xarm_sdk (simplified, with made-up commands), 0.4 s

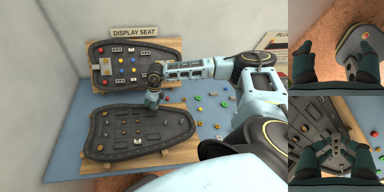R 425 -260 925, -1 -1 -100, 45 -89 0, 15, tips 18 -15 129, 19 16 130, -19 16 130, -19 -15 130. L 64 318 485, 0 0 -100, 48 -88 0, 112, tips 19 66 131, 19 -66 131, -19 -66 131, -19 66 131. Base. Head -29 50. Camera 119 -37 1451, 56 -31 -77, -48 -88 0
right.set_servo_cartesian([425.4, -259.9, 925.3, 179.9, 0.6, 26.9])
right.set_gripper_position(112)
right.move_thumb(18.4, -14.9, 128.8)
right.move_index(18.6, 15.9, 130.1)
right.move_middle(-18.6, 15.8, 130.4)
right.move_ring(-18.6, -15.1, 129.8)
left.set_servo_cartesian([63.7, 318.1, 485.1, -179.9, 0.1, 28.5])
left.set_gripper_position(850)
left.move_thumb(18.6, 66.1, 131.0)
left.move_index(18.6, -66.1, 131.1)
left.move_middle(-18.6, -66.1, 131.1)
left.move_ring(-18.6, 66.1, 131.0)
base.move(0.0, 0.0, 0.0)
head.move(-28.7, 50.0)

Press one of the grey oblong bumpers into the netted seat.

right.set_servo_cartesian([483.0, -135.3, 929.3, 180.2, 0.2, 57.6])
right.set_gripper_position(3)
right.move_thumb(18.4, 17.1, 108.7)
right.move_index(18.6, -31.0, 87.1)
right.move_middle(-18.6, -32.1, 86.4)
right.move_ring(-18.6, 30.6, 89.6)
left.set_servo_cartesian([63.6, 318.1, 485.1, -179.9, 0.0, 28.5])
